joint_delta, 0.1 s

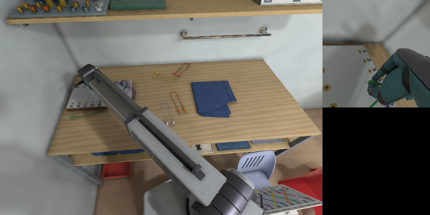R joints -39 90 246 -7 -48 9, 714 543 942, 10 3 -99, 83 55 10, 0, tips 16 38 122, 16 61 122, 7 33 76, -8 30 68, -18 31 61. Torso joints 635. Base. Head -5 53. Camera 28 167 1606, 60 -5 -80, -8 -100 0

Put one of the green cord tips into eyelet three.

R497502515493496425500t501508497i501493498m500500500r500500498l501500501 B500500500
